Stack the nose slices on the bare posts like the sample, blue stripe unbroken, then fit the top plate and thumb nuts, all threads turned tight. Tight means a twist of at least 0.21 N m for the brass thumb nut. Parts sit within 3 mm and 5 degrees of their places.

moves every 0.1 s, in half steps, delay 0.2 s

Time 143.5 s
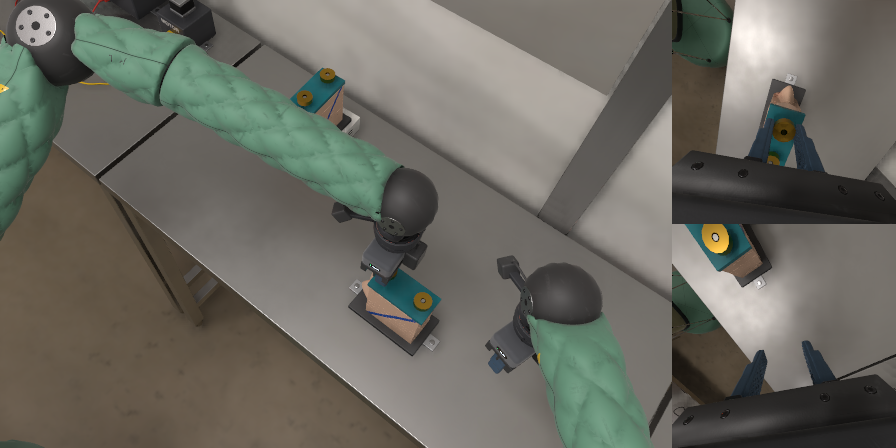C560 R570716318500600500583500555050e566652191 L527721354500600500557500582029e411641400

L496514501
Le511506496
L496498501
hold
L496498501500506500500
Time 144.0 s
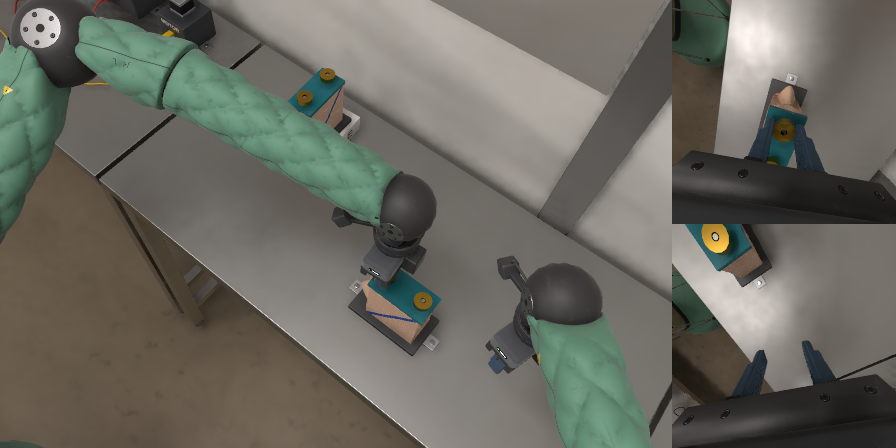C560 R570716318500600500583500555050e566652191 L527723353500600500557500582029e411642400

L496498501500546500500
L496498501500590500500e512548519
L496498501500616500500
L496498501500622500500e514556522
L496498499500620500500
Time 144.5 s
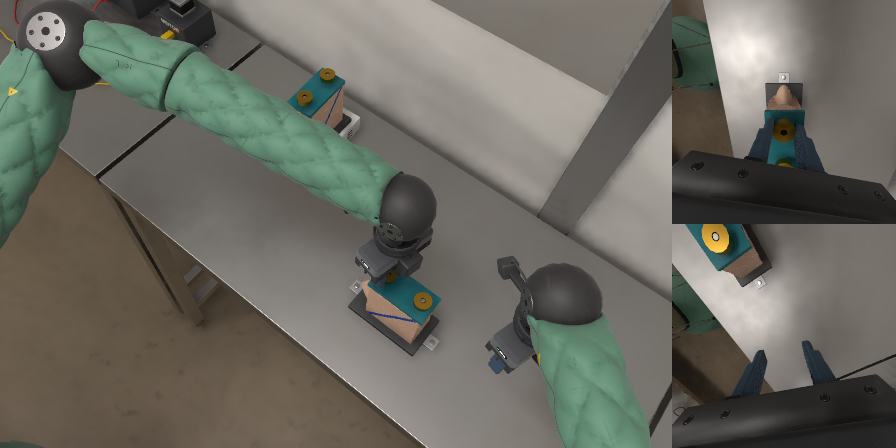C560 R570716318500600500583500555050e566652191 L527724353500600500591500542029e411648403

L496498499500620500500e513550515
L494498499500620500500
L494498499500620500500e514548511
L492498498500618500500
L492500498500616500500e514544509
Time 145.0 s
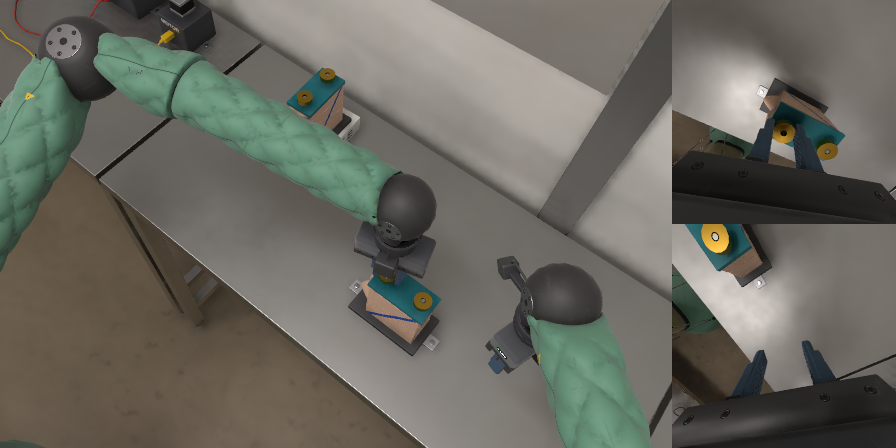C560 R570716318500600500583500555050e566652191 L527724354500600500580500440027e412659407

L492498498500614500500e515542507
L492500500500614502500e515542506
L492500500500616502500e513540505
L492500500500616500500e513540505
L491500502502616500500e516540504
